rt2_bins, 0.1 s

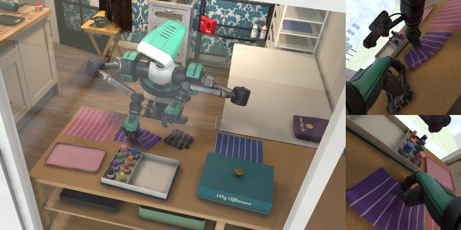R 573 0 817, -12 4 -99, 99 -6 -12, 1, tips 16 42 121, 23 59 123, 6 57 123, -10 40 61, -21 39 56. L 457 147 877, 8 -3 -100, -95 30 -9, 36, tips 15 -22 124, 24 -72 126, 6 -73 125, -10 -41 66, -21 -39 60. Base. Camera 1863 505 1993, -79 -19 -59, -28 96 7

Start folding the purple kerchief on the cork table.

0 128 128 128 128 128 128 237 128 127 129 129 129 129 128 129 129 128 128 128 128 128 128 128 128 128 128 128 128 160 128 128 128 128 128 128 128 128 128 128 128 128 128 128 128 128 128 128
